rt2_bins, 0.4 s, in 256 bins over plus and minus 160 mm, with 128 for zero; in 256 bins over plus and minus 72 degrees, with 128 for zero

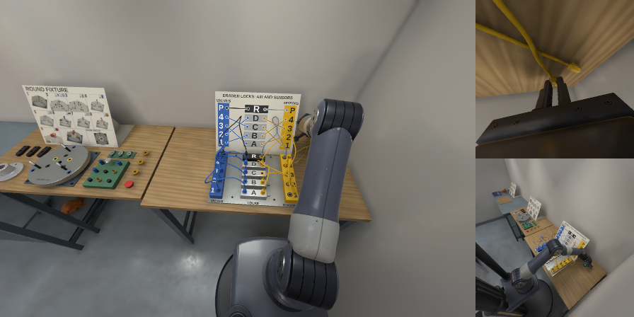R 675 -244 32, 29 -60 -75, 90 44 0, 13. Base. Camera 18 158 662, 63 4 -78, 6 -100 0

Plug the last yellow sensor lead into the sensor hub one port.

0 113 131 187 145 136 104 254 128 128 128
